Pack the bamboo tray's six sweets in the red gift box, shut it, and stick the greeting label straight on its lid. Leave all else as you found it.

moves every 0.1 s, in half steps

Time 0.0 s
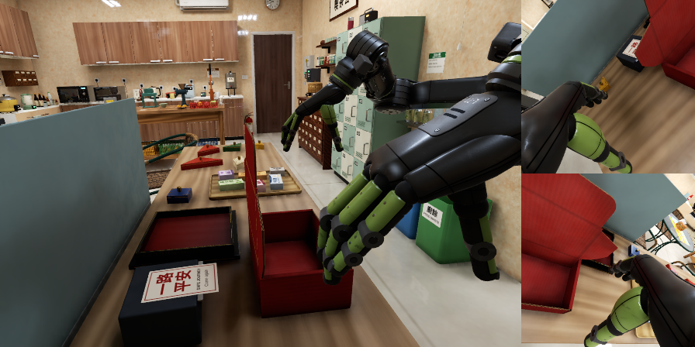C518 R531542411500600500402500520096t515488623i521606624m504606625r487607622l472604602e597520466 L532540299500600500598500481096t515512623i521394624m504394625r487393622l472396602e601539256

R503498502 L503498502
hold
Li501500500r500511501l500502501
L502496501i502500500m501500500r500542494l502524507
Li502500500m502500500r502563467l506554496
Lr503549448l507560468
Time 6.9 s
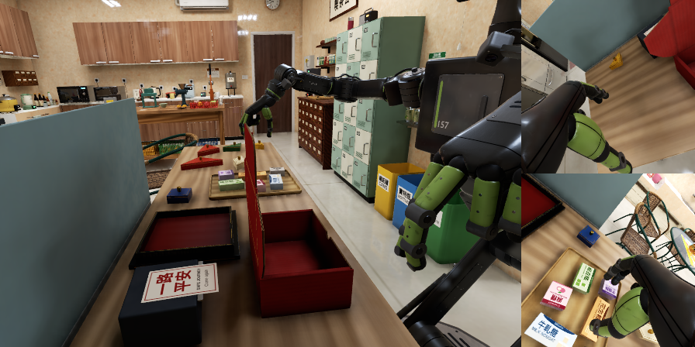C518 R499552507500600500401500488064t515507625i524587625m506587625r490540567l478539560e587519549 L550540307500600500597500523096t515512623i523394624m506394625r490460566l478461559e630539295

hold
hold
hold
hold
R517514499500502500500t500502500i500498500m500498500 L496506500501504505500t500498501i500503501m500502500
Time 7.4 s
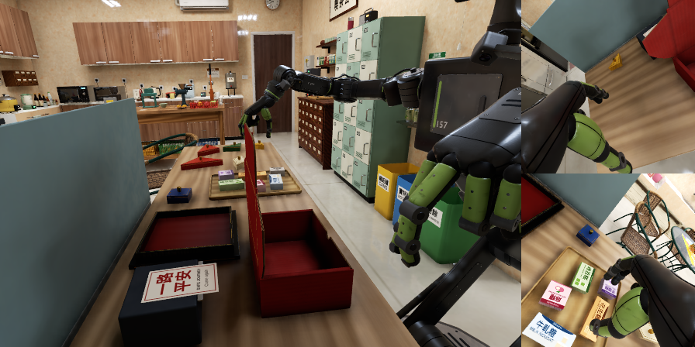C518 R499553508500600500401500488064t515507625i524587625m506587625r490540567l478539560e587519549 L549540308500600500597500523096t515512623i523394624m506394625r490460566l478461559e630539295

R531536500500506500500t500504500i500495500m500495500 L487512502500510512500t500488501i500515501m500512500
R547558500500508500500t500504500i500495500 L480520502500514519500t500489501
R557572499500510500500i500498500m500498500r500500499 L475526503501518522500t500487500i501510500m500512500
R557582499500510500500t501515499i500493500m500493499r500500498l501500498 L472530504502522524500t500488500i501510500m500512500
R548584498500508500500t500505500i500497500m500497500r500500499l501500500 L470532503501522526500t500487500i500511500m500512500
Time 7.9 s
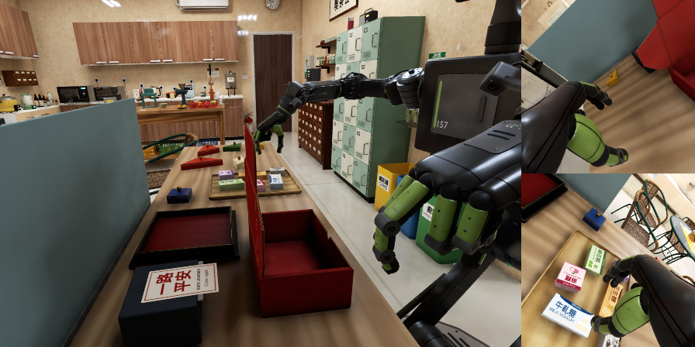C518 R510569507500600500400500495051t515515625i524581625m506581625r490540566l479539559e597516553 L542546308484599502598516508069t515495624i524412626m506411625r490460566l478461559e635544296

R529570499500506500500t500498500i500501500m500501500 L468532502500522528500t500493500i500510500m500512500
R513552498i500503500r500500501 L467532501501522529500t500496500i500505500m500505500
R504528500 L467534501502522527500t500497500i500503500m500504500
L468534502501522526500t500496500
L470532503501520526500t500498500i500502500
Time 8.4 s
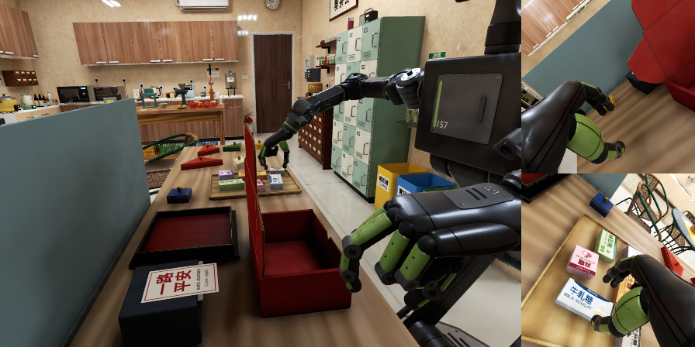C518 R514581507500600500400500497053t515513625i524581625m506581625r490540566l479539560e598516553 L532555309461592508591540488049t515486624i524423626m506422625r490460566l478461559e639555301

L473528502502518524500t500489499i499506499m500506499r500499498l501499499
L478522501500516519500t500499500i500499500m501500500r500499500l501500500
L484516500499510513500t500501500i500498500r500500501
L491508499499506509500l500500501
L499502502501502503500m500499500
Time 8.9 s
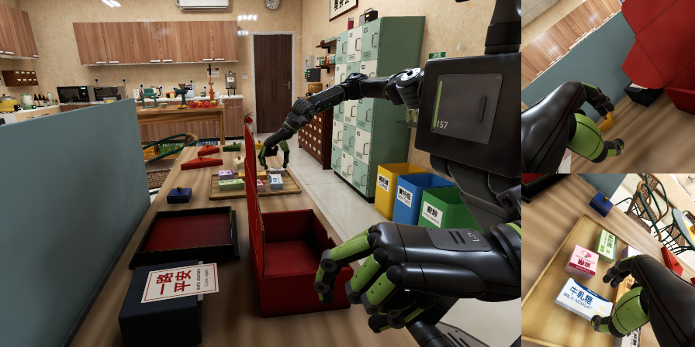C518 R514581507500600500400500497053t515513625i524581625m506582625r490540566l479539560e598516553 L526561310449585514582553478045t515483624i524423625m507423625r490460566l479461559e638562306

hold
hold
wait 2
R500498500 L503496499
hold
R500498500 L503496499
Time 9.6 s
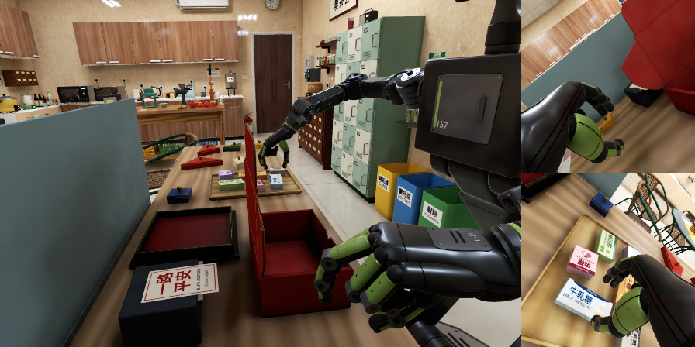C518 R514581507500600500400500497053t515513625i524581625m506582625r490540566l479539560e598516553 L526560310449585514582553478046t515484624i524423625m507422625r490460566l479461560e638562306

hold
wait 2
R502518501
R500538500502500501500
R501552498
R501552498
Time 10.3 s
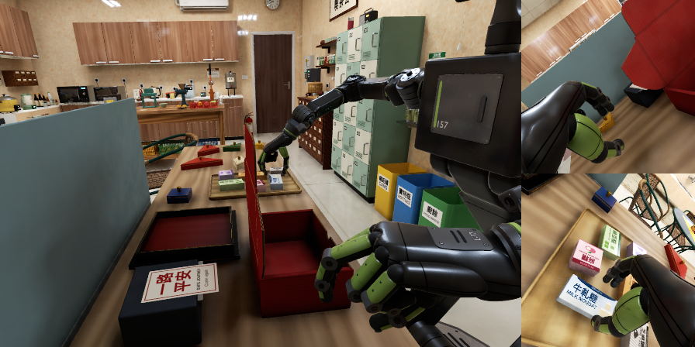C518 R514588507500600500400500497053t515513625i524581625m506582625r490540566l479539560e596518553 L526560310449585514582553478046t515484624i524423625m507422625r490460566l479461560e638562306

R502548501
R502538501
R502520501
hold
hold
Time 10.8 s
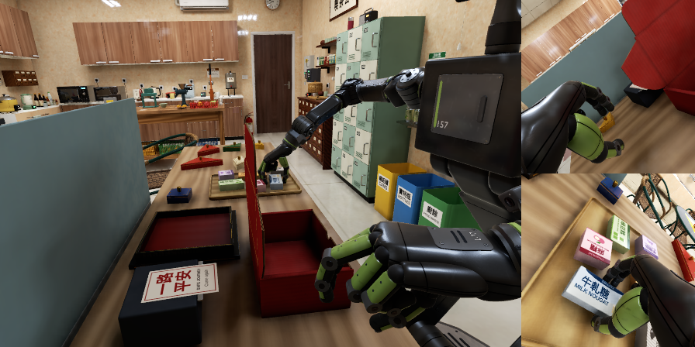C518 R514596507500600500400500497054t515512624i524581625m506582625r490540566l479539560e595520552 L526560310449585514582553478046t515484624i524423625m507422625r490460566l479461560e638562306

hold
Rt500506500i500495500m500495500
hold
Ri500495500m500495500
Rt500505500i500495500m500495500
Rt500505500i500495500m500495500
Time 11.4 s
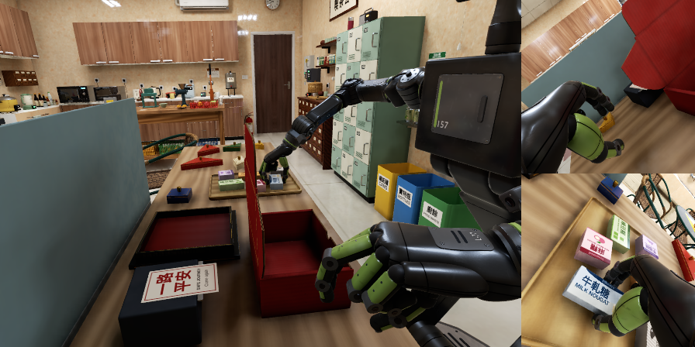C518 R514596507500600500400500497044t515515625i524574625m506574625r490540566l479539560e595520552 L527560310449585514582553478046t515484624i524423625m507422625r490460566l479461560e638562306

Rt500500499i500495500m500495500
Ri500495500m500498500
Rt500505500i500499500
Rt501511499i500498499m500499499r500500497l500500498
Rt501512499m500498499
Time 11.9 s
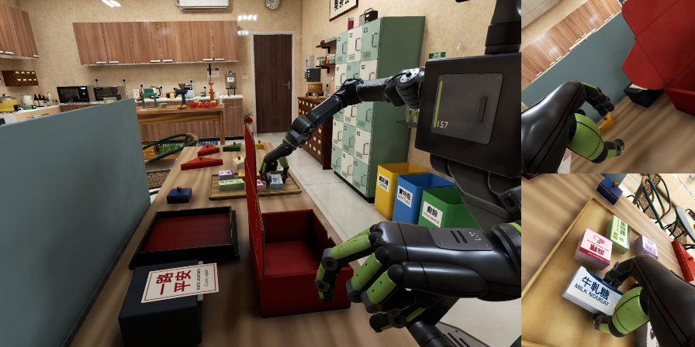C518 R514596507500600500400500497042t515516624i524572625m506573625r490540564l479539559e595520552 L527560310449585514582553478046t515484624i524423625m507422625r490460566l479461560e638562306

R503492499i499496499m500496499r500500497l501500497
R501470498r500500497
R500440500i499495499r500500497l501500498
R501414498500498500500r500500497l500500498
R504404481
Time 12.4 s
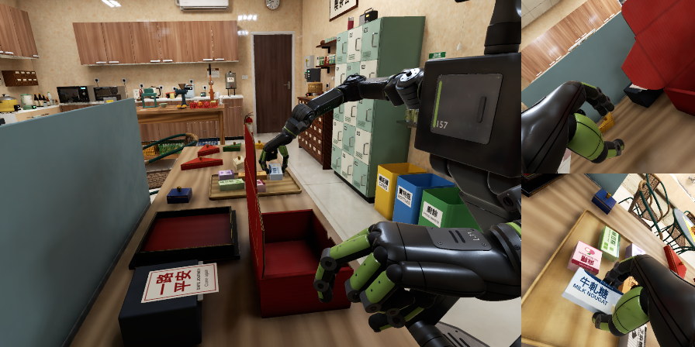C518 R514583507500600501400500497040t515517624i523572625m506572625r491540560l479539555e597517553 L526560310449585514582553478046t515484624i524423625m507422625r490460566l479461560e638562306

R503406460500498500500r500500497l500500498
R502426434500496500500
R500456409r499501498l500501498
R501480396500496500500
R502492392e421536460
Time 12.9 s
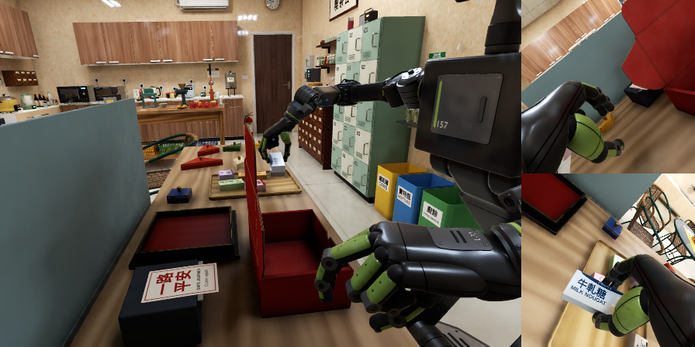C518 R514570486500600500400500494040t515517624i523572625m506572625r490541557l479540552e588522549 L526561310449585514582553478046t515484624i524423625m507422625r490460566l479461560e638562306

R502494392500498500500t500509499r500501499l500501499
R504496393500496500500
R504498393
R504496393500496500500r500502499l500501499
R504496393
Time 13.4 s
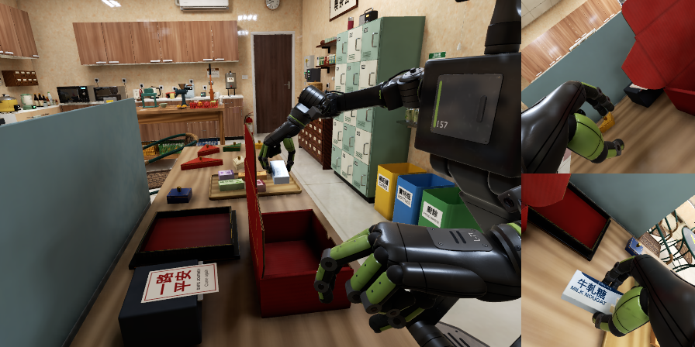C518 R514569456500600500400500491040t515517624i523572625m506572625r490542556l478542551e566532533 L526561310449585514582553478046t515484624i524423625m507422625r490460566l479461560e638562306

R504498395500498500500
R504498395500498500500
R502498394500498500500
R502500394500498500500
R504502395500498500500
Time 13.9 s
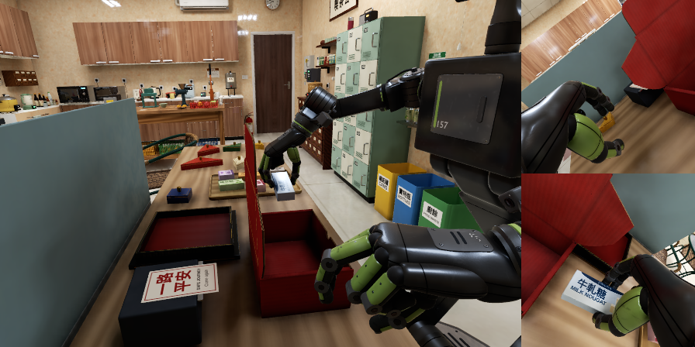C518 R515570428500600501400500490040t515517624i523572625m506572625r490543556l478542551e550537507 L526561309449585514582553478046t515484624i524423625m507422625r490460566l479461560e638562306

R504502395
R504500395499498502500
R504502400
R503502402e484478406
R502500415
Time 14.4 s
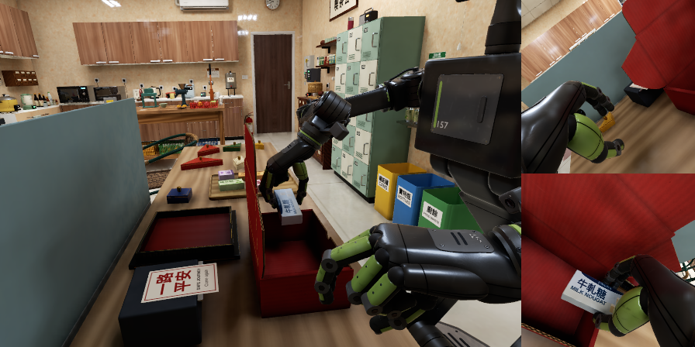C518 R515571399500600501401500489040t515517624i523572625m506572625r490543556l478542551e543535480 L526561309449585514582553478046t515484624i524423625m507422625r490460566l479461560e638562306

R503498437499498502500
R504498463e498486464
R501498487
hold
hold
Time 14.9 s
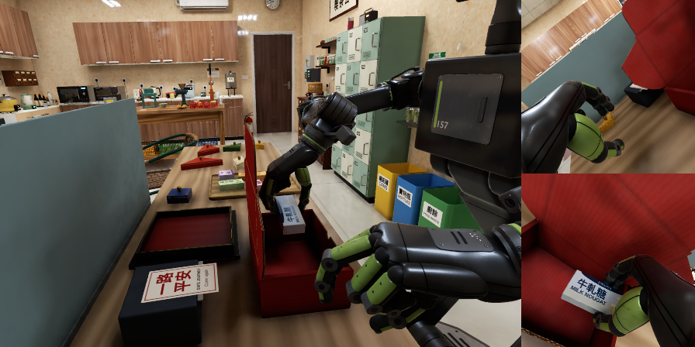C518 R515571392499600500401499488040t515517624i523572625m506572625r490543556l478542551e542532472 L526561310449585514582553478046t515484624i524423625m507422625r490460566l479461560e638562306

hold
hold
hold
R502496504
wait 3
R501518503
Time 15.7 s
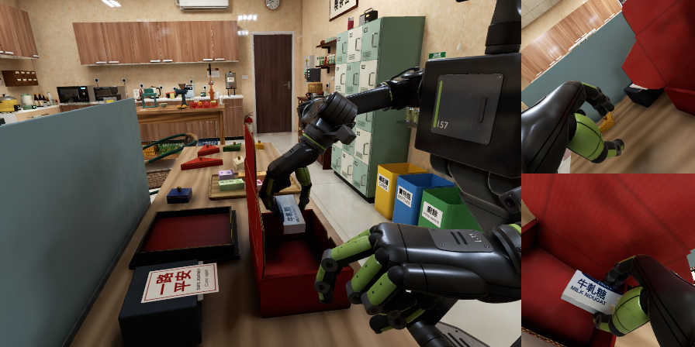C518 R515571392499600500401499488040t515517624i523572625m506572625r490543556l478542551e542532472 L526561309449585514582553478046t515484624i524423625m507422625r490460566l479461560e638562306

R500540500
R500564500
R502574501
R501574503
R501564503
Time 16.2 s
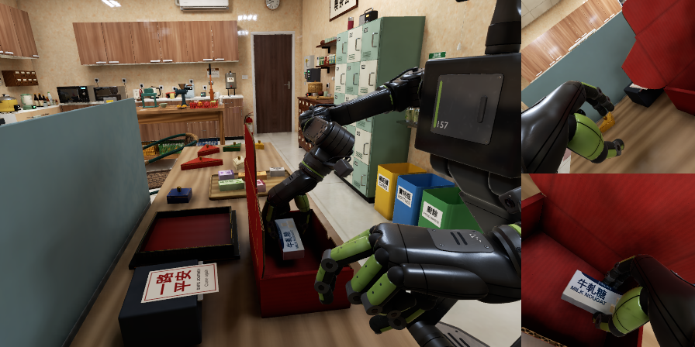C518 R515588392500600500401500488040t515517624i523572625m506572625r490543556l478542551e544539472 L526561309449585514582553478046t515484624i524423625m507422625r490460566l479461560e638562306

R502548504
R501534503
R501516503
R502504501
hold
